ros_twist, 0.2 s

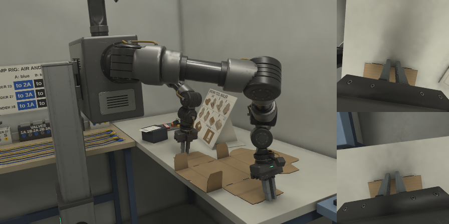R 498 -370 14, 1 -21 -98, -99 -13 1, 14. L 461 207 14, -2 21 -98, 100 0 -2, 14. Base. Camera -185 -1114 540, 39 90 -21, 91 -41 -7

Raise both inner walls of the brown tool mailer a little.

right_twist: {linear: {x: -0.005, y: 0.021, z: 0.012}, angular: {x: 0.02, y: -0.19, z: -0.01}}
right_gripper: {position: 0.014}
left_twist: {linear: {x: -0.002, y: -0.024, z: 0.010}, angular: {x: -0.01, y: -0.20, z: -0.04}}
left_gripper: {position: 0.014}
cmd_vel: {linear: {x: 0.000, y: 0.000}, angular: {z: 0.00}}
